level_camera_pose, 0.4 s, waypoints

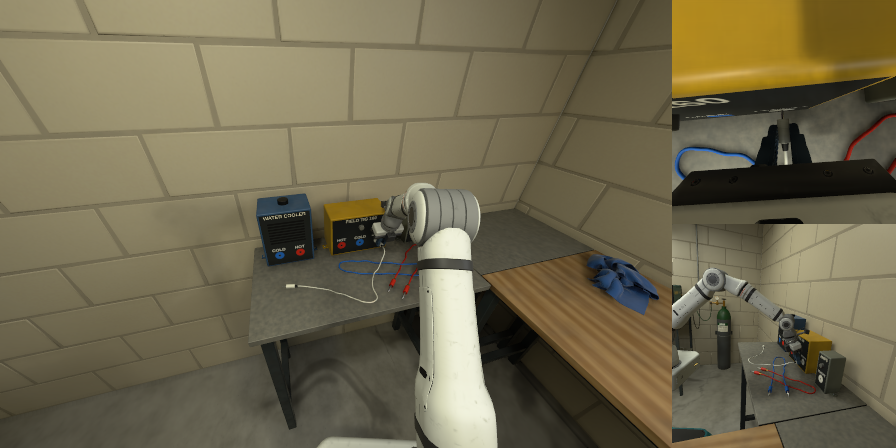R 186 571 740, -9 93 36, 97 0 24, 14. Base. Camera 1488, 0 54 84, 100 0 0
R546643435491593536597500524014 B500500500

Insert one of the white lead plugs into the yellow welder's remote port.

R545643441490591539597500524000 B499500500
